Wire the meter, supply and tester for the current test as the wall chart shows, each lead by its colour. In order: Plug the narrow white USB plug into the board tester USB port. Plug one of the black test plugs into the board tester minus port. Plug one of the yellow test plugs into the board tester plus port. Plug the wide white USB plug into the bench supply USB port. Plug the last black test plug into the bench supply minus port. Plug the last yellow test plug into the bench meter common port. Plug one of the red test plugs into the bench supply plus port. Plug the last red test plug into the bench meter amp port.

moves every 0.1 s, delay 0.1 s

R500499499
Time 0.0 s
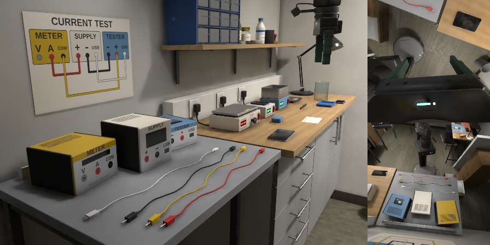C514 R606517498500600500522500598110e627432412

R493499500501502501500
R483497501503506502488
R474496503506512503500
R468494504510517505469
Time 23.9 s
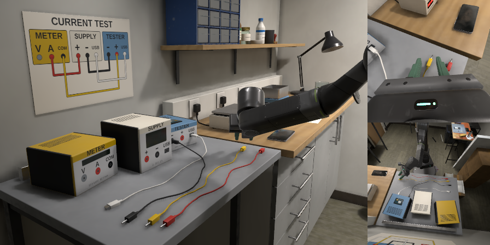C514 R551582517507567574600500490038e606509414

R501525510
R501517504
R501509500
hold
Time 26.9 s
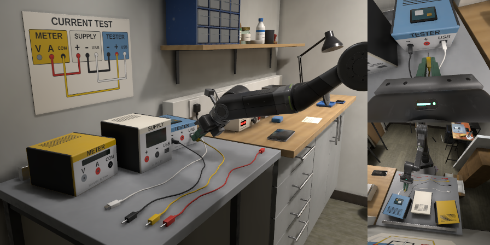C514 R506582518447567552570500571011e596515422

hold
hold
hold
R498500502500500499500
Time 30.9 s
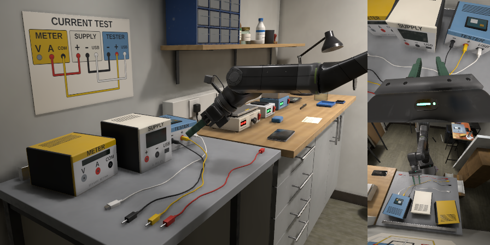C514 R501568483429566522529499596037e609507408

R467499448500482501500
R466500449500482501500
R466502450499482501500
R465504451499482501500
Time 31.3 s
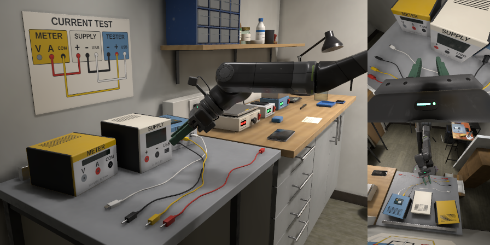C514 R488567461425566503503499600037e606507406

R466506451500482501500
R466509451500482501500
R467513453499482501500
R467518456499482500500
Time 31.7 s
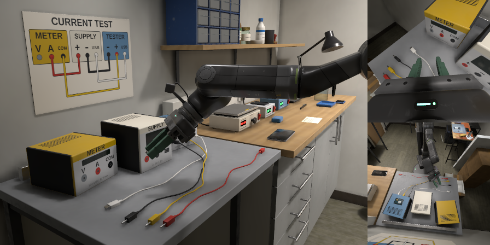C514 R473570440426565483477499597037e596510405

R469522459499483500500
R476522469500487501500
R485518480500492501500
R493510490
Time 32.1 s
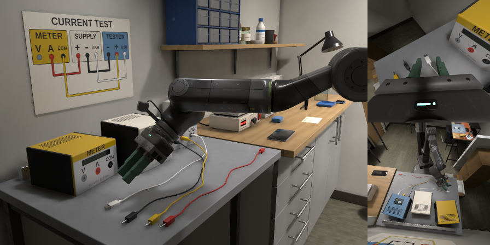C514 R460579424432565466455500589037e583517406

hold
hold
hold
hold
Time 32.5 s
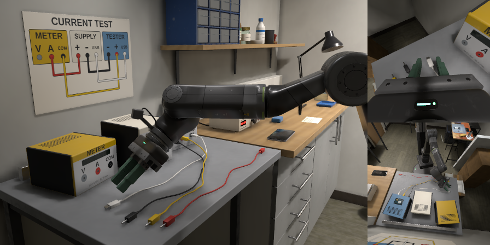C514 R458582421433565464453500588037e581518406

hold
R501500501
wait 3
R495511497
R489522495
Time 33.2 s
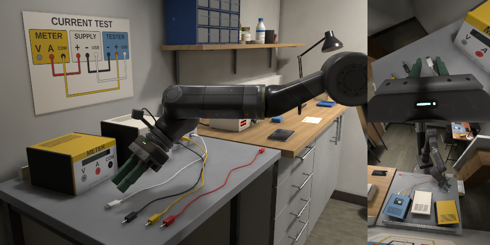C514 R458582422433565464453500588037e580519406

R490524496
R496517498
R500508499
hold
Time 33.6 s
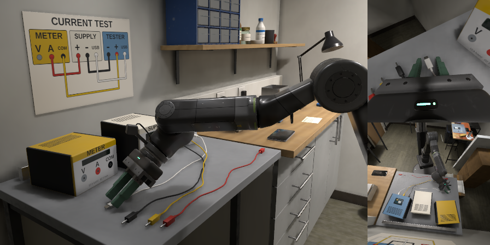C514 R454592420433565464453500588037e576522407

hold
R501499500500500500463
hold
hold
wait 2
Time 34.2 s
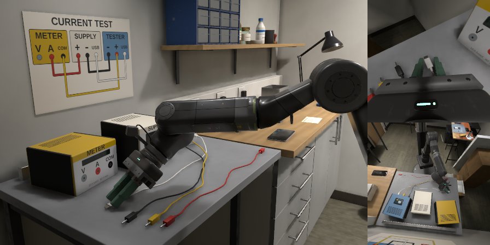C514 R454592420433565464453500588017e575522407

hold
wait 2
R503488504500502500500
R506475509500506500500
R512465517500511500500
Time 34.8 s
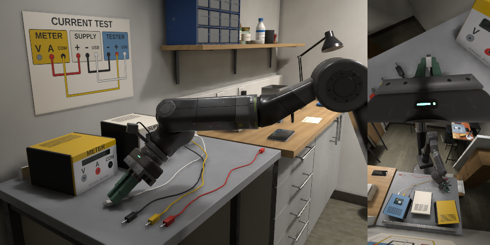C514 R455589421432565465455500589015e576521407

R516464524500515500500
R520467530500517500500
R523472533500518500500
R526479536501518500500
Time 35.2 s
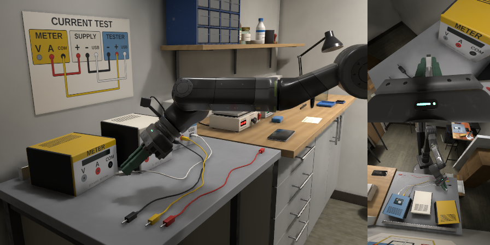C514 R462575432426565481476500597015e586515405

R528485538501518500500
R529491540500518500500
R529495540500518500500
R529498540501518500500
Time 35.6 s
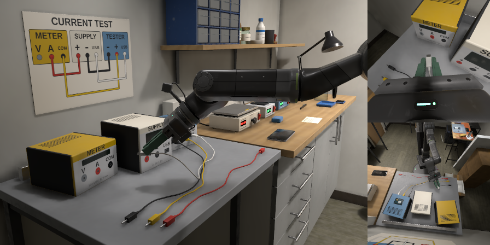C514 R474569449424565501502500600015e597510404

R529500539501518500500
R530502540500518500500
R529503540500518500500
R528506541500518500500
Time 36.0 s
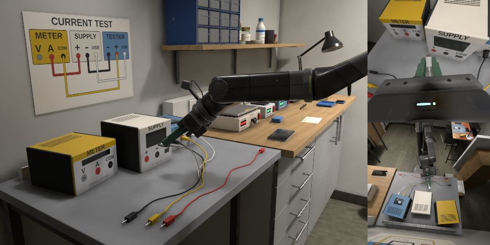C514 R486569467427565521528500596015e603508404

R525511540501518500500
R516521536501518500500
R504529528500517500500
R493527519500511500500
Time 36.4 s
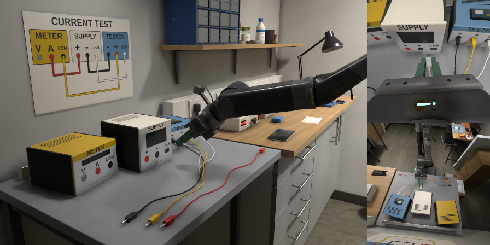C514 R494576483435565540552500585015e604508406

R489519512501505500500
R492509506
hold
hold
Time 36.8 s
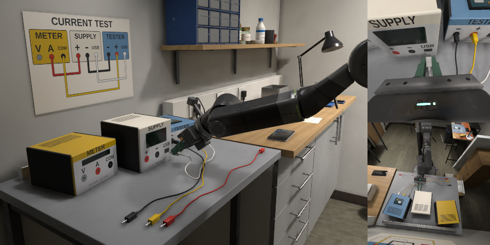C514 R491583488438565545558500581015e596511410

hold
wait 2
R499498501
R496497503
R495498504
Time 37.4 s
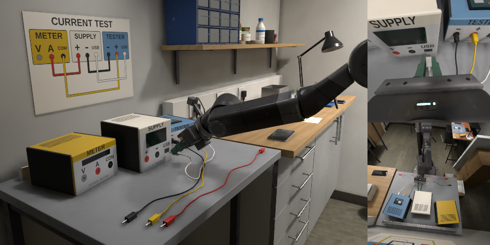C514 R491583488438564545558500581015e596512410

R495498504
R495498504500500500500
R494498505
R493499505
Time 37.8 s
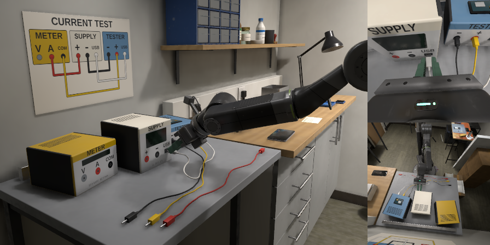C514 R488583490438565545558500581015e593513412

R492499506
R493499505
hold
hold
